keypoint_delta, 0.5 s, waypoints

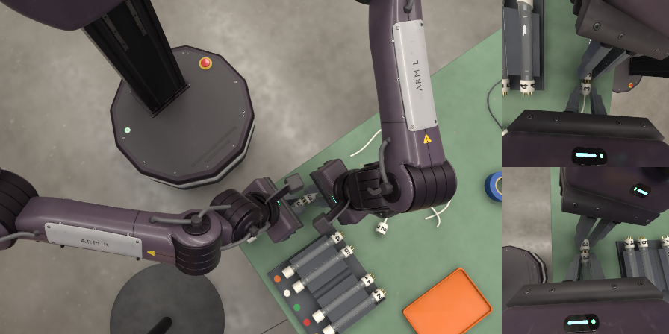R 92 765 55, 56 82 14, 54 -23 -81, 17. L 129 767 74, -33 94 3, -54 -21 81, 18. Camera 785, 0 99 17, 100 0 0

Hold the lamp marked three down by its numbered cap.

R509503504507497489489505516 L491506494505502483486494513
